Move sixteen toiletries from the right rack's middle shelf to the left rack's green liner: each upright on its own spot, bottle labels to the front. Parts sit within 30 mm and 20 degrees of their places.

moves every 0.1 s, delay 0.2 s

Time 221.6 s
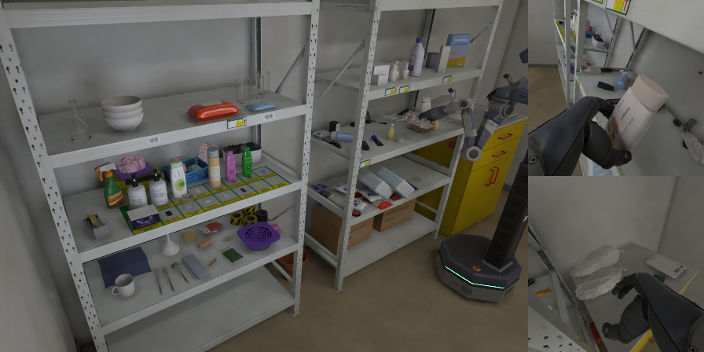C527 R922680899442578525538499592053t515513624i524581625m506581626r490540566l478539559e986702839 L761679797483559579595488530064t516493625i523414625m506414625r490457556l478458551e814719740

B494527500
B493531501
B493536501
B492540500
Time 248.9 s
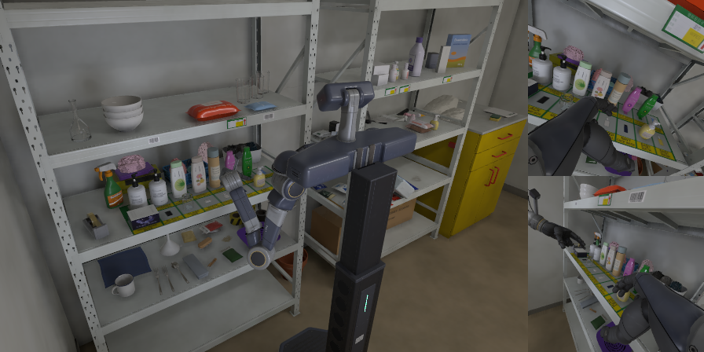C527 R552690645456583466411466531064t515507624i524586626m506586626r490540566l478539560e646710626 L476682601551551570581500441089t515505625i524401626m506401626r490460566l478461559e500722516

R508502499501498500500 L507497495500503500500
R502500500500499500500
hold
hold
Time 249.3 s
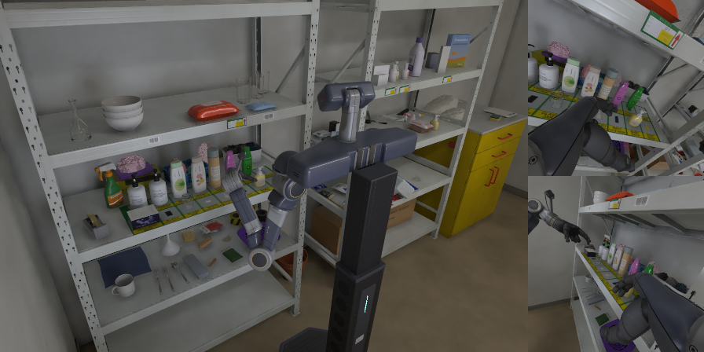C527 R561692644458583464409464523064t515507624i524586626m506586626r490540566l478539560e648712621 L483680596558550564574500433089t515505625i524401626m506401626r490460566l478461559e500722515

R500500498
hold
hold
L501500499
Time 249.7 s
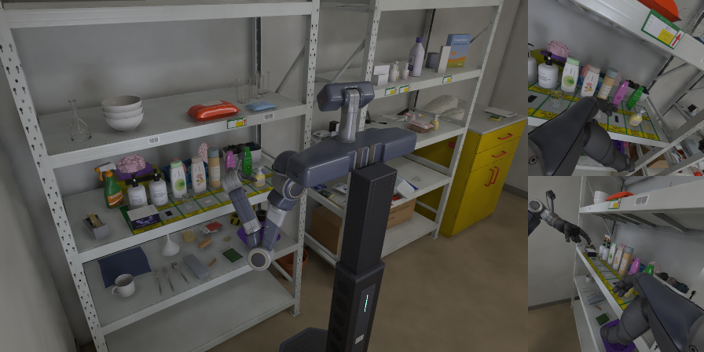C527 R561692645458583464409465523064t515507624i524586626m506586626r490540566l478539560e648711621 L482680596559550564574500432089t515505625i524401626m506401626r490460566l478461559e499722515

hold
hold
L501499499
hold
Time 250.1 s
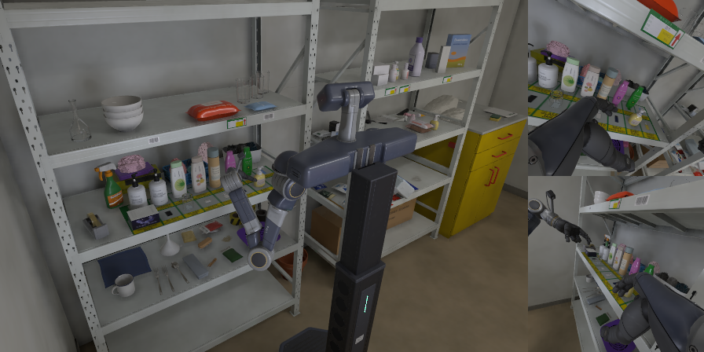C527 R561692645458583464409465523064t515507624i524586626m506586626r490540566l478539560e648711621 L483680596559550564574500432089t515505625i524401626m506401626r490460566l478461559e500722515

B500495500
B499487500
B498478500
R506500502 B497470500
B497461500
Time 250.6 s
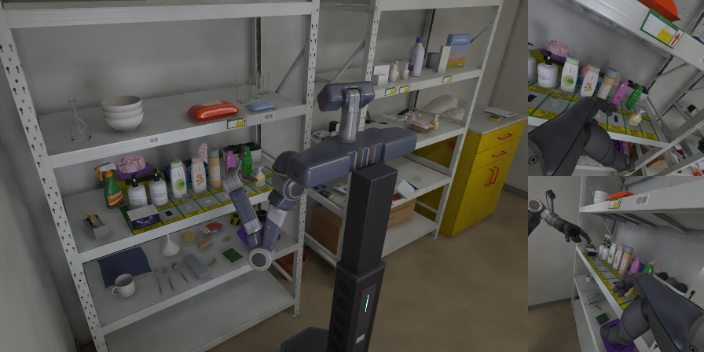C527 R561692645459584464409465523064t515507624i524586626m506586626r490540566l478539560e650711623 L483680597559549564574500432089t515505625i524401626m506401626r490460566l478461559e502722516

B497454499
B496449499
B495444500
B495440500
